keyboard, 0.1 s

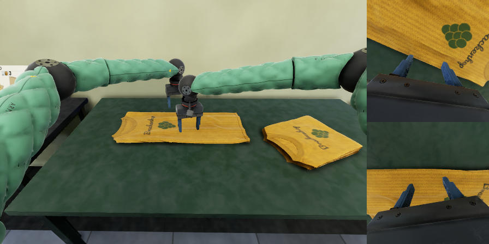R 26 479 608, 1 100 -1, -98 1 -21, 72. L -38 474 811, 0 100 0, -97 0 -23, 73. Base. Head 0 36. Camera 563, 0 59 81, 100 0 0

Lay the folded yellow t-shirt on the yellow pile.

R> a5 f3 e2 L> d6 f4 w3 e2
